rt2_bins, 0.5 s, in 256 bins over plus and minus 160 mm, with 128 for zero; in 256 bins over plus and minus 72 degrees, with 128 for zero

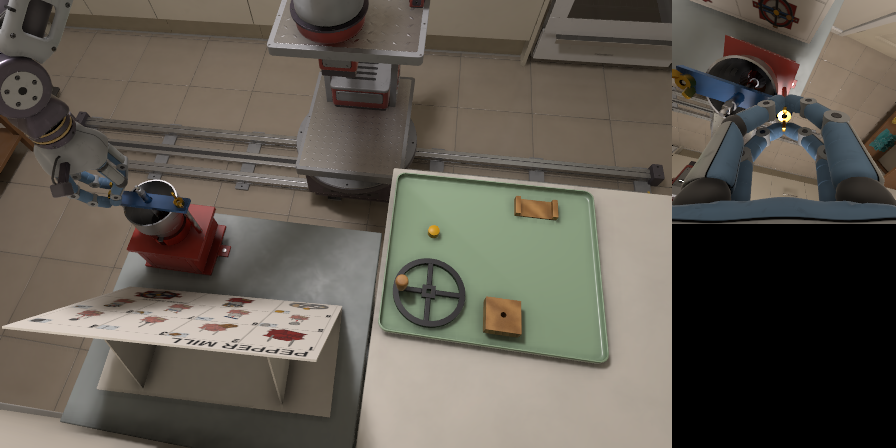R 791 -267 207, 0 1 -100, 37 -93 0, 0, tips 18 -5 147, 18 7 146, -18 6 146, -18 -7 146. Base. Camera 1119 217 832, -45 -14 -88, -17 98 -7

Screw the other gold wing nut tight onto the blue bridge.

0 128 128 128 128 128 23 255 128 128 128 128 128 128 128 128 128 128 128 128 128 128 128
